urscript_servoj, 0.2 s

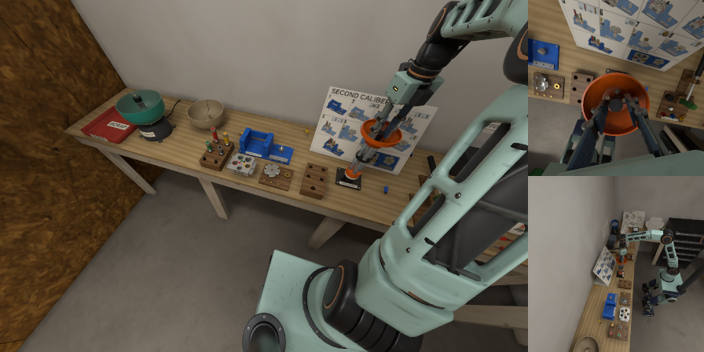R joints 12 24 7 86 -3 71 148, 540 -69 279, -1 -1 -100, 46 -89 0, 39. Torso joints 353. Base. Camera -12 158 678, 54 18 -82, 32 -95 0
servoj([0.2161, 0.4164, 0.1190, 1.4948, -0.0602, 1.2450, 2.5787])
rq_move(183)
set_torso([0.353])
set_base([0.000, 0.000, 0.0000])

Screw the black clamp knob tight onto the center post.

servoj([0.2731, 0.4201, 0.1955, 1.4947, -0.0905, 1.2466, 2.1217])
set_base([0.000, 0.000, 0.0002])
